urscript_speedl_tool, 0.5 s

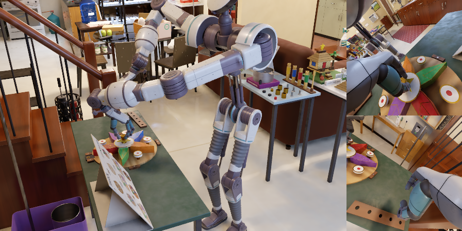R -333 854 2062, 0 100 0, -93 0 -36, 23, tips 24 28 133, 25 89 135, 8 55 93. L -311 918 1667, 1 100 0, -100 1 -3, 20, tips 26 -40 152, 29 -75 152, 6 -85 155. Camera 1819, -1 43 90, 100 3 0

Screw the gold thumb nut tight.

speedl(in_tool([0.000, 0.000, 0.000, 0.00, 0.00, 0.00]), a=5) # right
rq_move(206) # right
set_thumb([0.000, 0.000, 0.000]) # right
set_index([0.000, 0.000, 0.000]) # right
set_middle([0.000, 0.000, 0.000]) # right
speedl(in_tool([0.001, 0.000, 0.000, 0.00, 0.00, -0.43]), a=5) # left
rq_move(182) # left
set_thumb([-0.005, 0.003, 0.000]) # left
set_index([0.003, -0.006, 0.002]) # left
set_middle([0.000, 0.007, 0.000]) # left
